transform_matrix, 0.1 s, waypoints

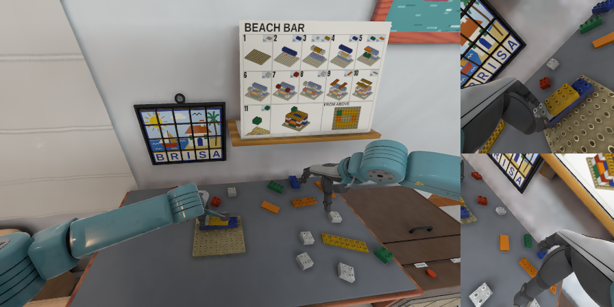R 446 -377 152, 0 0 -100, 100 0 0, 96, tips 15 -12 123, 21 106 124, 4 106 125. L 521 -35 63, 0 0 -100, -98 21 0, 15, tips 15 -25 124, 15 -65 125, 7 -44 63. Base. Head -16 34. Camera 166 -24 548, 80 -23 -56, -28 -96 0
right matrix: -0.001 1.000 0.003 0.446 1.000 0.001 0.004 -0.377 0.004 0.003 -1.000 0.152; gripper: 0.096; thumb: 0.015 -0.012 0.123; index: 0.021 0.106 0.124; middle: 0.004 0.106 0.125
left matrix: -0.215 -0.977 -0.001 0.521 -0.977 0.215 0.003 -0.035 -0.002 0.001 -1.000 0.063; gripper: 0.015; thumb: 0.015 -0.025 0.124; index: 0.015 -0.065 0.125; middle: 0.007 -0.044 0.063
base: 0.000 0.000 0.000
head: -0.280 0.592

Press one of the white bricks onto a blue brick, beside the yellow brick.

right matrix: 0.000 1.000 -0.001 0.446 1.000 0.000 0.000 -0.377 0.000 -0.001 -1.000 0.151
left matrix: -0.215 -0.977 0.004 0.521 -0.977 0.215 0.002 -0.035 -0.003 -0.004 -1.000 0.057; gripper: 0.001; thumb: 0.017 -0.048 0.117; index: 0.019 -0.042 0.117
head: -0.278 0.592
